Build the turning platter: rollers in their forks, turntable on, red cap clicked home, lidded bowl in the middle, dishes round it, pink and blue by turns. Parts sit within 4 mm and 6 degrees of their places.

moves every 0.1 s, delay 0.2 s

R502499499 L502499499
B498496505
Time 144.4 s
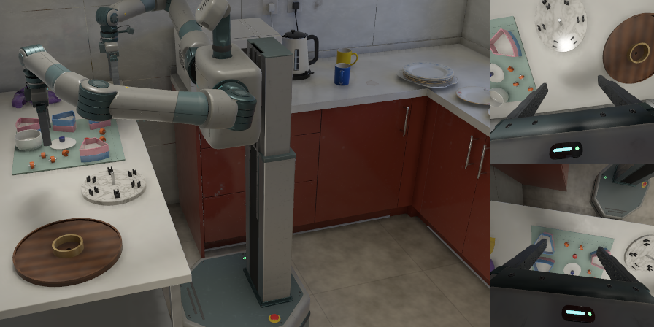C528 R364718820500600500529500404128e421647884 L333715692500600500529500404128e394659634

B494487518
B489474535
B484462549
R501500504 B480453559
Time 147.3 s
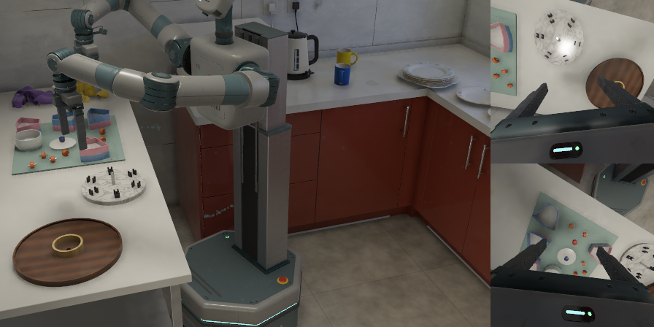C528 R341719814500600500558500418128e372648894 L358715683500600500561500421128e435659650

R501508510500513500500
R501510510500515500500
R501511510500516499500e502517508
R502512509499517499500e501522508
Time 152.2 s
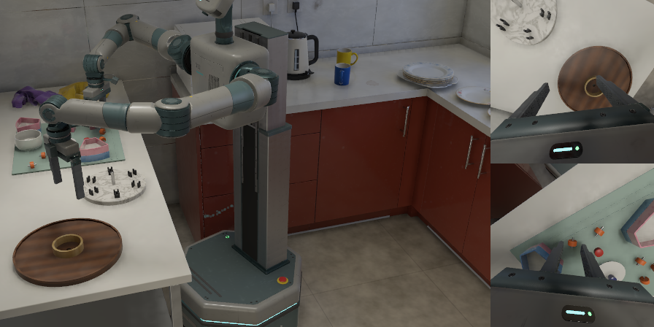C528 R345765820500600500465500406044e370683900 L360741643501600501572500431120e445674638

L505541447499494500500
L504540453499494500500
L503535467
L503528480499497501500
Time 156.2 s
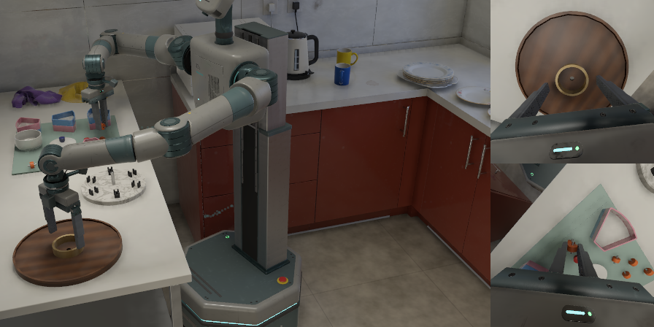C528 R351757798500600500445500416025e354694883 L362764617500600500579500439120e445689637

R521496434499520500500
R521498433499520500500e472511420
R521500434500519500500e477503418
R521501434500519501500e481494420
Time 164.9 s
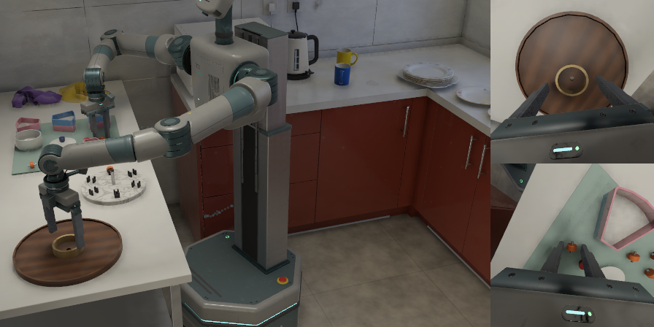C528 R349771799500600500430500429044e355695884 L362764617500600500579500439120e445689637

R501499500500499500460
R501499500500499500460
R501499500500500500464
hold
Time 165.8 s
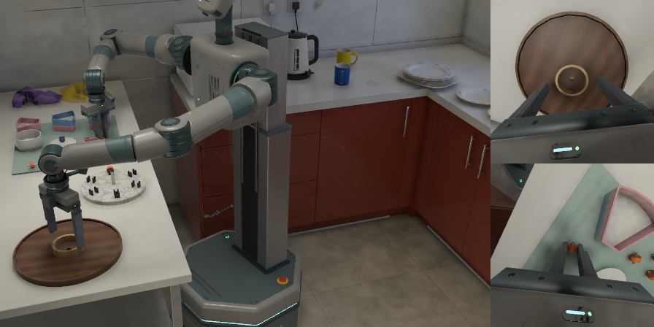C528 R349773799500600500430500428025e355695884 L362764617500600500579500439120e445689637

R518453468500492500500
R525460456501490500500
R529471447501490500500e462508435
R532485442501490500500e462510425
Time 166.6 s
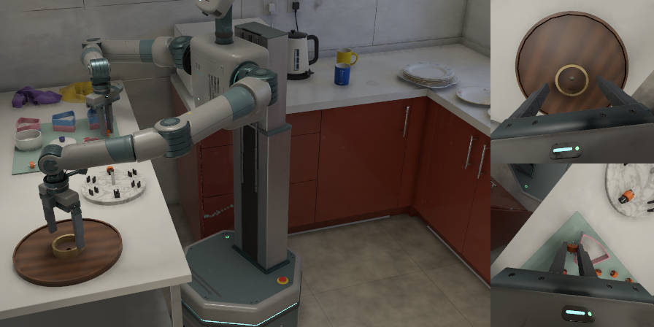C528 R362754775500600501443500418025e338697855 L362764617500600500579500439120e445689637

R534502438499490500500
R534502438500490500500e496506416
R534502438500489500500e500493418
R535502438499489500500e505489421
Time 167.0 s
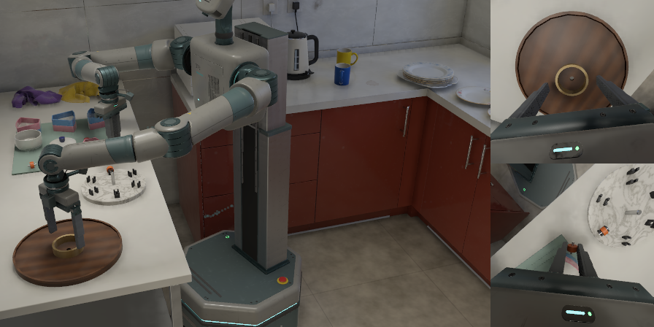C528 R374755754500600500454500411025e332701825 L362764617500600500579500439120e445689637

R535502438499489500500e510493424
R535502439499490500500e515498427
R533503439499490500500e519502431
R532507442499490500500
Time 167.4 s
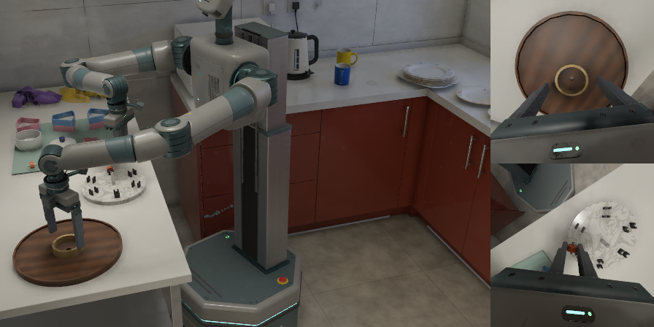C528 R385756732500600501466501406025e333699797 L362764617500600500579500439120e445689637

R529512448499491500500
R521517464499494500500
R512519480
R504514493
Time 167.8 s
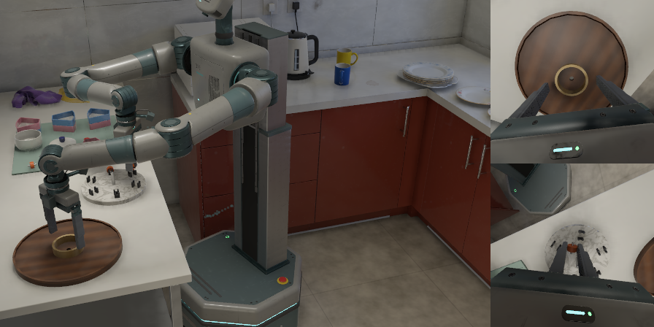C528 R396758712499600501477501403025e341700774 L362764617500600500579500439120e445689637

hold
hold
hold
hold
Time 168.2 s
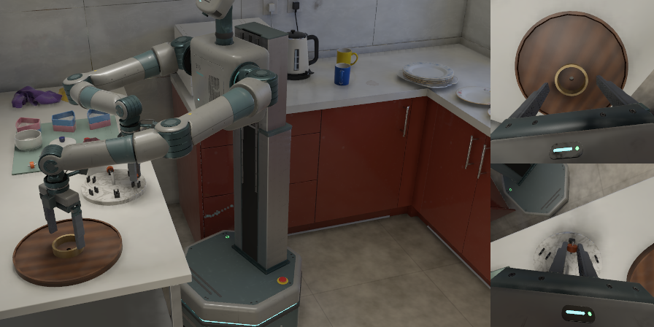C528 R399763706499600500480500402025e343703769 L362764617500600500579500439120e445689637

hold
hold
R500499502
R500499503
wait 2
R500499501
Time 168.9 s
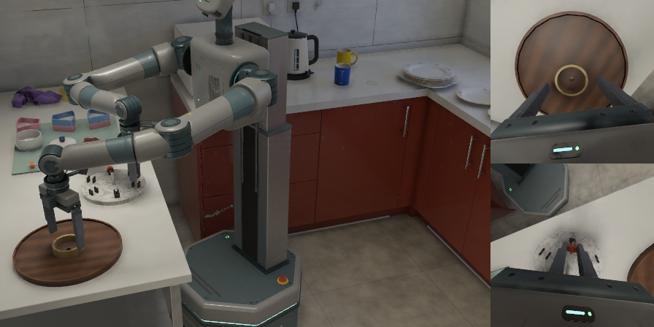C528 R399764707500600500480500402025e343703770 L362764617500600500579500439120e445689637

hold
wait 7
R501501501
R501502501
R502504501
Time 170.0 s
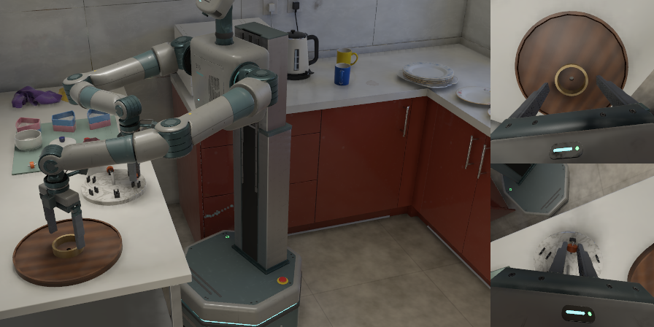C528 R399763707500600500480500402025e343703770 L362764617500600500579500439120e445689637

R502505501
R501506501
R501505501500499499500
R500505501
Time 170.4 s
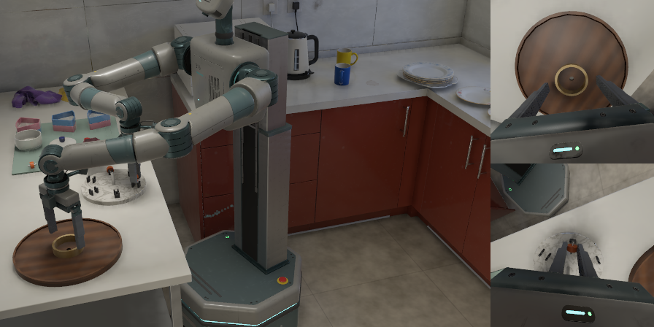C528 R399765707500600500480500402025e343704770 L362764617500600500579500439120e445689637

R500505501
R500505501
R501505501
R501505501
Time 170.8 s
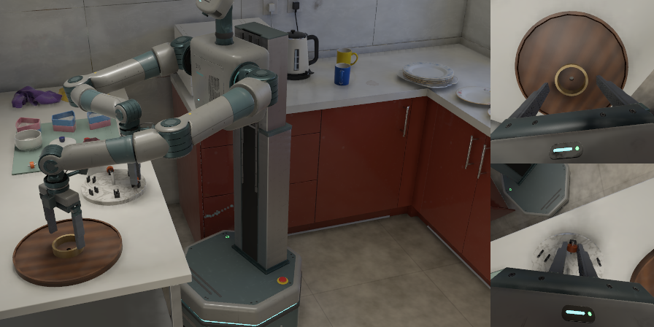C528 R399767707500600500481500402025e343706770 L362764617500600500579500439120e445689637

R501506501
hold
hold
R500500501
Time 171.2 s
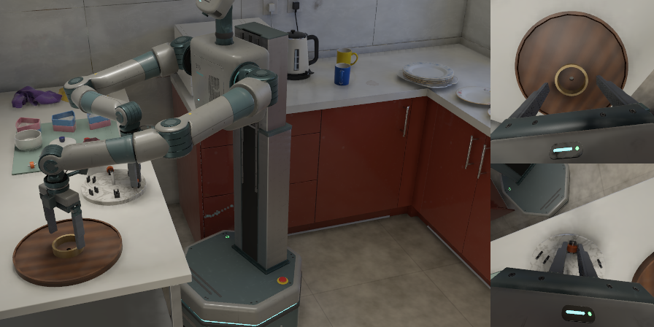C528 R399769707500600500481500402025e344707771 L362764617500600500579500439120e445689637

hold
hold
R500500501499500500515
hold
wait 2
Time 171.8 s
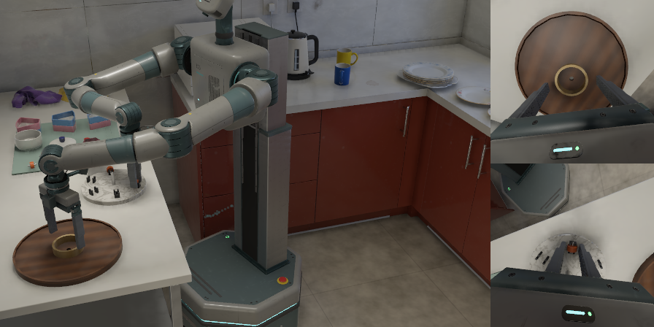C528 R399770707500600500481500402040e344708771 L362764617500600500579500439120e445689637

R501492501
R501479501
R492467506500499500500
R478462515500498500500
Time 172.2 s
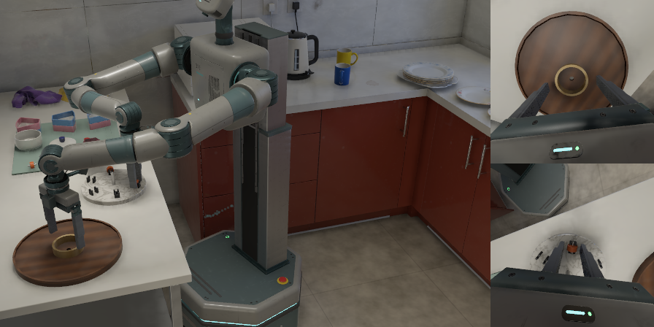C528 R399769707500600499481500402040e343708771 L362764617500600500579500439120e445689637

R462466524500496500504
R451476531500494500500
R444485534501493500500
R442493536501493500500
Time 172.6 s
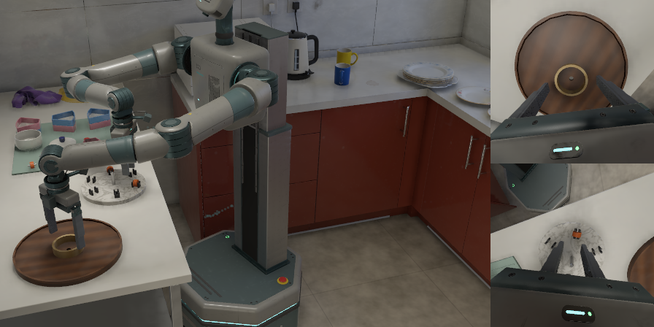C528 R390757712500600499484499401044e339700777 L362764617500600500579500439120e445689637

R441497536500493501500
R442500536500493501500
R442501536500493501500
R442501536501494500500
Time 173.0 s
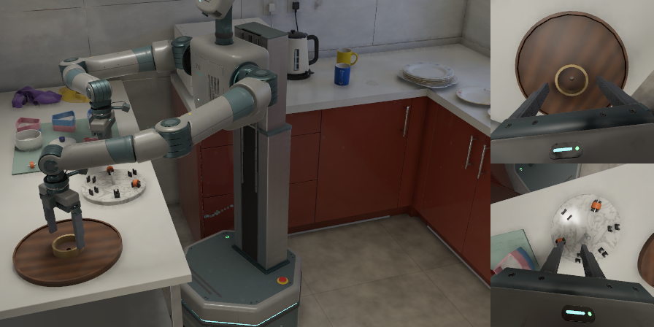C528 R370755724501600499492499400044e333697797 L362764617500600500579500439120e445689637

R441501535501494500500
R441501535500494500500
R442501535500493501500
R442501536500493501500
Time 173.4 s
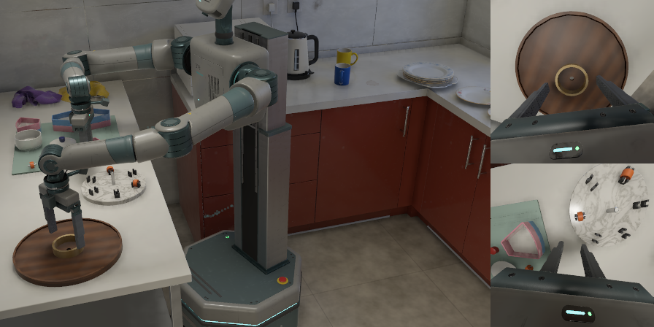C528 R352755734501600500499500400044e331696816 L362764617500600500579500439120e445689637

R442502536500493501500e504496536
R442504535500493501500e504495530
R442505535500493501500
R442505535500493501500
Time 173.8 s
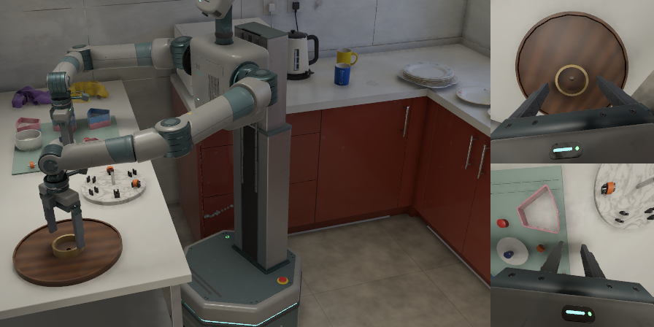C528 R329756748501600500508500400044e332695832 L362764617500600500579500439120e445689637

R444506534500494501500
R447509532500494501500
R457512526500495501500
R470515518
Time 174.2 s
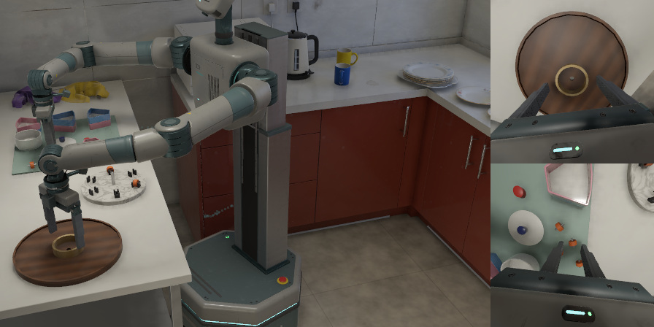C528 R309759760501600500516499401044e334694841 L362764617500600500579500439120e445689637

R484513510500498501500
R494508504
hold
hold
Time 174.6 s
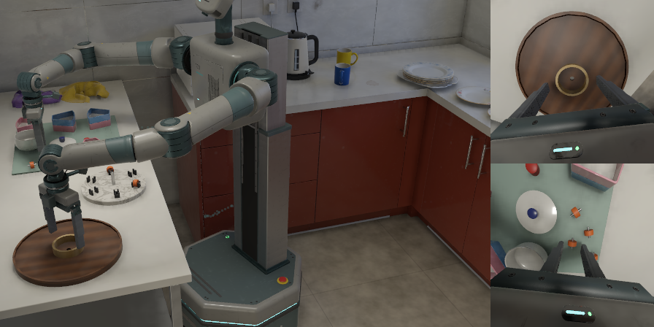C528 R299764766501600500520499402044e335695844 L362764617500600500579500439120e445689637

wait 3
R502498499
R503498498
hold
hold
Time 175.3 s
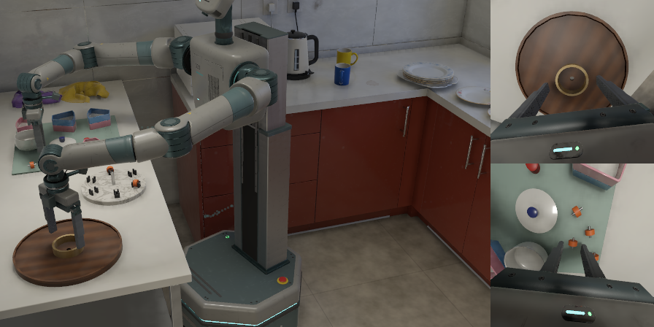C528 R299764766500600500520499402044e335696844 L362764617500600500579500439120e445689637

hold
R502509499501500501500
R503519499501501501500
R503524499
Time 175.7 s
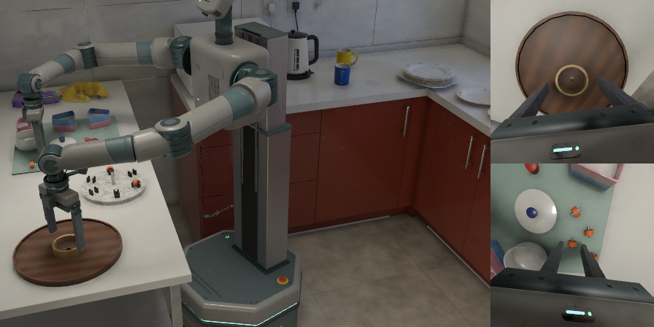C528 R299764766500600500520499402044e335696844 L362764617500600500579500439120e445689637

R502520499
R501513500
hold
hold
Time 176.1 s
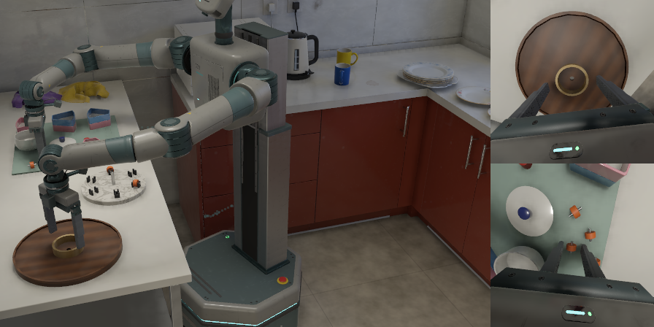C528 R299771765500600500520501402044e335699843 L362764617500600500579500439120e445689637

R501499500500500500460
R501498500500500500460
R502498500500500500460
hold
R501499500500500500460
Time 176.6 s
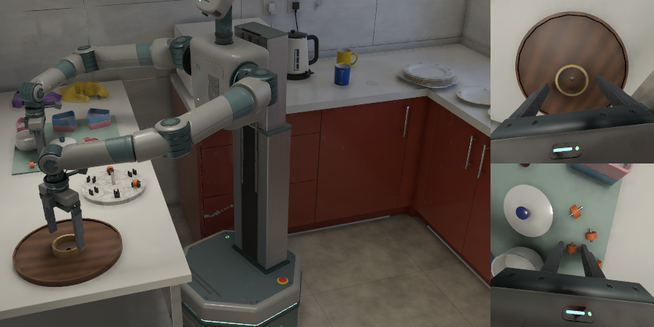C528 R299773765500600500520500402044e335699843 L362764617500600500579500439120e445689637

R501499500500500500490
R501499500500500500490
R501499500500500501490
hold
hold
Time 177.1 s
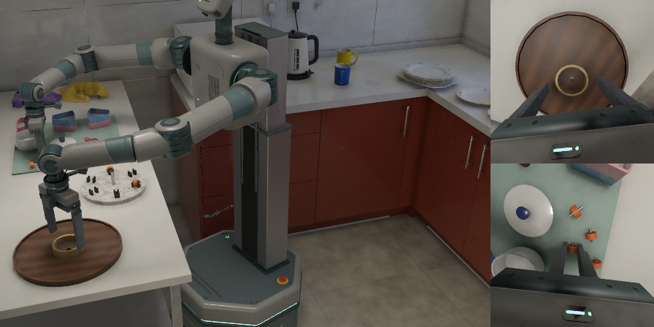C528 R299773765500600500519500402025e335699843 L362764617500600500579500439120e445689637

R502499500500500500500
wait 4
R503486499
R507473497500499500500
R520462492500496500500
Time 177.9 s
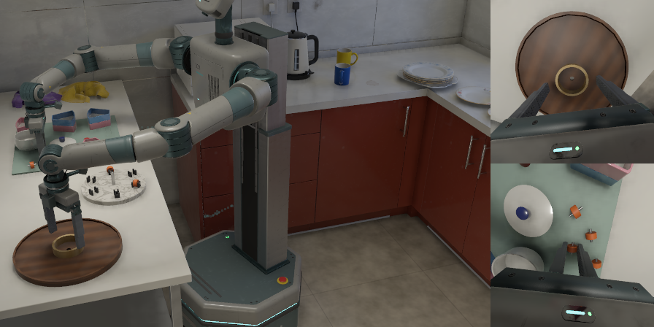C528 R299773765499600500519500402025e335699843 L362764617500600500579500439120e445689637

R535460486500493500500
R549467480500490500500
R557475477500488500500e496491487
R561482475500488499500e495492482
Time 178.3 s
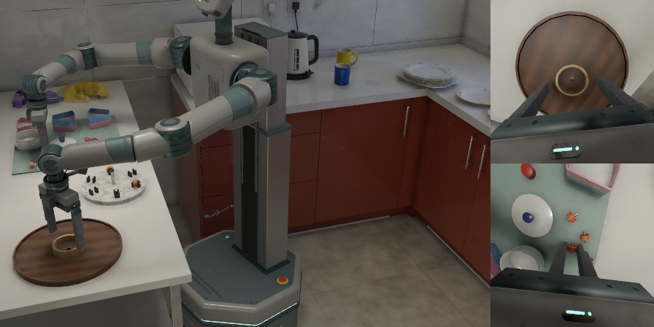C528 R305763763499600500523500403025e334696843 L362764617500600500579500439120e445689637

R562485475501487499500e495496480
R563489475500487499500e495499475
R564494475500487499500
R564498475500488499500
